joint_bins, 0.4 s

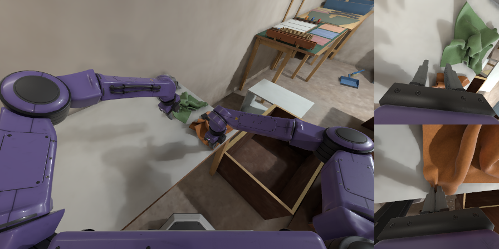R joints 82 40 82 103 53 95 -7, 475 -127 821, 0 -1 -100, 68 -73 0, 5. L joints 115 14 48 79 -49 -60 -59, 613 71 901, 24 -7 -97, 76 -61 23, 41. Torso joints 717. Base. Head 0 52. Camera 126 0 1426, 62 0 -78, 0 -100 0

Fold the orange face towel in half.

134 134 126 158 127 132 129 19 127 128 128 127 128 128 128 110 128 128 128 128 128 128
